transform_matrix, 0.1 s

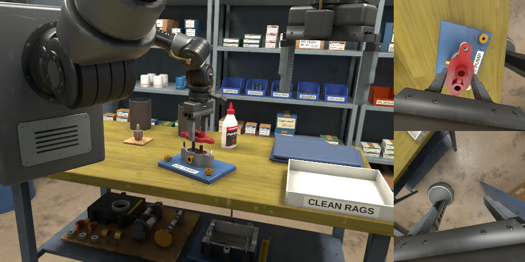R 329 -481 1347, 0 0 -100, 0 -100 0, 110. L 613 56 1093, 0 0 -100, -99 -11 0, 54. Camera -161 -701 1422, 68 67 -28, 71 -71 3
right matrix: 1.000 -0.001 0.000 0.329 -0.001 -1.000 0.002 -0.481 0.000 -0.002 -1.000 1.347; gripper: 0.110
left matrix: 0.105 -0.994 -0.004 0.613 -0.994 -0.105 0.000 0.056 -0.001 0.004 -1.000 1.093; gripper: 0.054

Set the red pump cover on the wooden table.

right matrix: 1.000 -0.001 0.000 0.329 -0.001 -1.000 0.002 -0.481 0.000 -0.002 -1.000 1.348
left matrix: 0.096 -0.995 -0.004 0.608 -0.995 -0.096 0.001 0.062 -0.001 0.004 -1.000 1.122; gripper: 0.044
